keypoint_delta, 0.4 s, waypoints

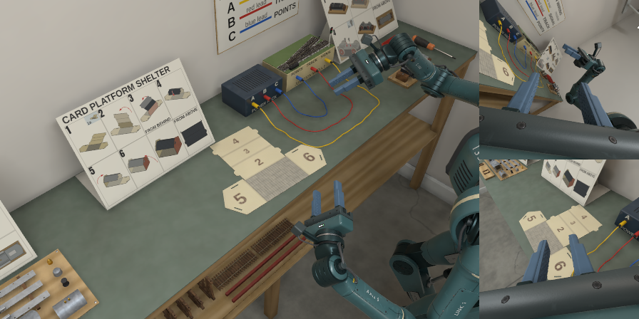R 263 778 1060, -85 50 -17, -25 -8 97, 29. L 199 848 724, 9 -15 99, 66 -73 -17, 56. Base. Camera 1894, -1 71 70, 100 2 0

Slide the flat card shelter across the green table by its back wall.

R398552457519533524529539488 L484535480427505509477515491 B500500500
